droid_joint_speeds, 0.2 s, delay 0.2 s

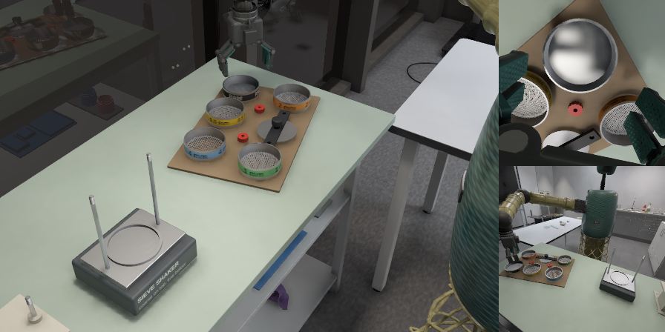R joints 107 60 65 92 99 80 -101, 777 -445 101, -2 1 -100, -75 -66 1, 112. Torso joints 601. Base. Camera 274 795 860, 28 -72 -64, -93 -37 1

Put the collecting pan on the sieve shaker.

[-0.01, -0.01, -0.01, -0.02, 0.00, -0.02, -0.01, 0.00, 0.000, 0.000, 0.000, 0.00]
